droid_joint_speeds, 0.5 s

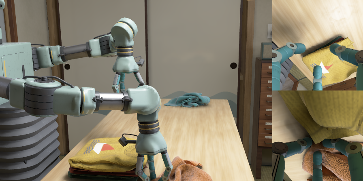R joints 83 24 -91 54 -125 96 134, 663 -234 838, 8 -2 -100, 68 73 4, 23, tips 0 -20 146, 17 10 146, -16 9 145. L joints 97 15 -79 84 -132 130 23, 523 39 1028, 0 0 -100, 100 0 0, 50, tips 0 33 146, 29 -17 147, -28 -16 147. Torso joints 324. Base. Camera 796 -1118 1290, -20 96 -20, 98 19 -3

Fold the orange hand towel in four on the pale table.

[-0.02, 0.04, 0.01, 0.10, -0.04, -0.05, 0.09, 0.99, 0.000, 0.047, -0.024, -0.053, -0.031, -0.034, 0.054, -0.032, -0.035, 0.00, 0.00, 0.00, 0.00, 0.00, 0.00, 0.00, 0.64, 0.000, 0.000, 0.000, 0.000, 0.000, 0.000, 0.000, 0.000, 0.000, 0.000, 0.000, 0.000, 0.000]
